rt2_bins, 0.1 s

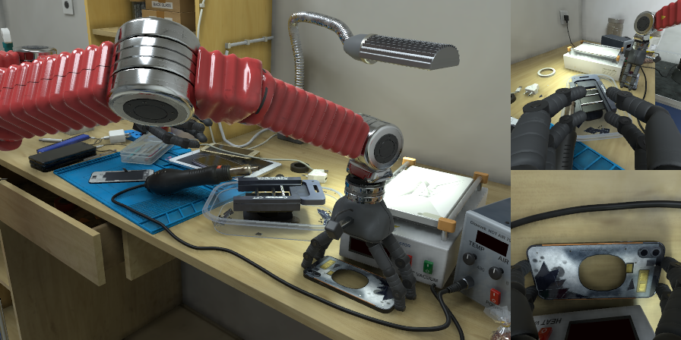R 421 -701 5, 0 0 -100, 0 100 0, 126, tips 18 -85 140, 18 85 139, -18 85 139, -18 -84 140. L 438 -322 172, 39 -86 -31, -90 -43 5, 24, tips 18 20 147, 18 -20 147, -18 -20 147, -18 20 146. Camera -222 -1031 472, 71 60 -37, 65 -76 1

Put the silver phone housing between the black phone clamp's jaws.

0 126 128 134 128 128 128 0 128 128 128 128 128 128 128 128 128 128 128 128 128 128 128 128 128 128 206 128 128 128 128 128 128 128 128 128 128 128 128
